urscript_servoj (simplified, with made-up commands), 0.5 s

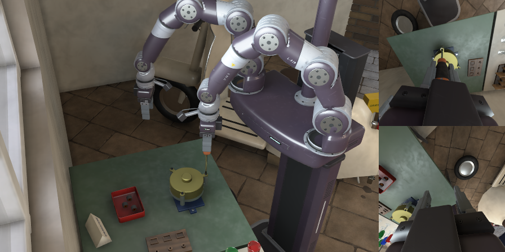R joints 41 16 52 83 0 30 0, 340 -430 201, 0 0 -100, -66 -76 0, 60. L joints -51 23 26 101 1 30 -168, 294 -102 245, 0 -1 -100, 62 79 -1, 30. Torso joints 838. Base. Camera 979 790 1246, -44 -64 -63, -83 56 0
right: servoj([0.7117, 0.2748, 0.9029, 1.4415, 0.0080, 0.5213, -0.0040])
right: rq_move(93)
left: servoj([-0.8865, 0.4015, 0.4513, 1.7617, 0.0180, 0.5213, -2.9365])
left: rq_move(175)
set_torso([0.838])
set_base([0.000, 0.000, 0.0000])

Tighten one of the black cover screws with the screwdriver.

left: servoj([-0.8889, 0.3886, 0.4446, 1.7654, 0.0093, 0.5424, -2.4573])
left: rq_move(200)
set_base([0.000, 0.000, 0.0001])
